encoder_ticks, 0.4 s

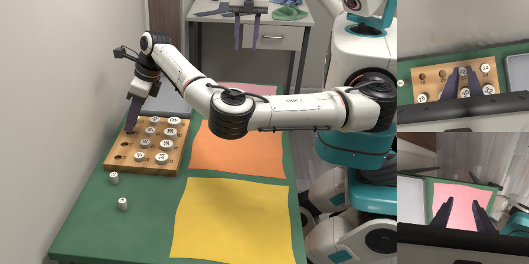R joints 122 53 -98 104 -63 99 -48, 414 -236 998, -1 9 -100, -98 -18 0, 50. L joints 91 30 -79 71 -108 88 50, 649 214 900, 34 6 -94, 17 -98 0, 21. Torso joints 254. Base. Camera 200 1015 1468, 25 -80 -55, -95 -30 0
3440,2650,928,3227,1330,3172,1505,50,3085,2387,1145,2861,816,3054,2619,21,254,0,0,2048

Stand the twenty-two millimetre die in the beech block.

3440,2650,928,3227,1330,3172,1505,50,3080,2389,1144,2864,814,3050,2621,16,254,0,0,2048
